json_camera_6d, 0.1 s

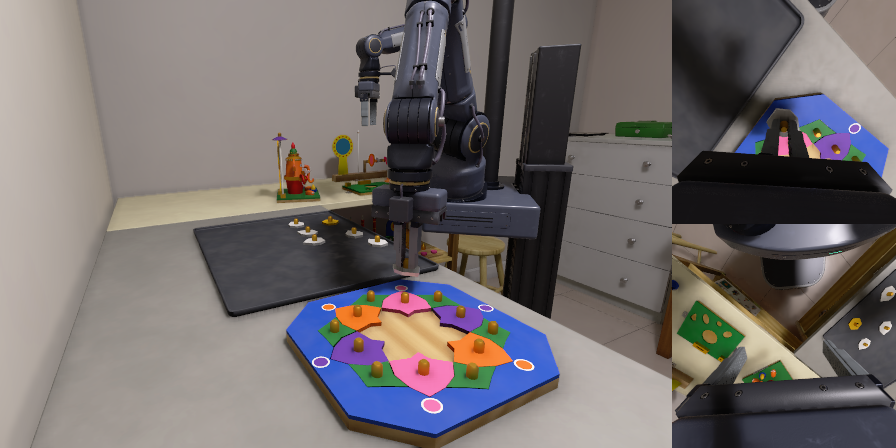R 109 -334 1258, 2 96 27, -30 27 -92, 110. L 119 60 646, 2 96 28, 86 12 -49, 11. Base. Camera 304, -2 -96 -27
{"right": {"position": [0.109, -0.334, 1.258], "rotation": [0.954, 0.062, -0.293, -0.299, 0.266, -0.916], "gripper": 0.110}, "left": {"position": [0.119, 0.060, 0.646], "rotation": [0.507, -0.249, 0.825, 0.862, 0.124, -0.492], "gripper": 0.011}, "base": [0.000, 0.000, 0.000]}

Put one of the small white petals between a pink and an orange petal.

{"right": {"position": [0.109, -0.334, 1.258], "rotation": [0.954, 0.063, -0.293, -0.299, 0.266, -0.916], "gripper": 0.110}, "left": {"position": [0.120, 0.074, 0.594], "rotation": [0.514, -0.241, 0.823, 0.857, 0.124, -0.500], "gripper": 0.000}, "base": [0.000, 0.000, 0.000]}
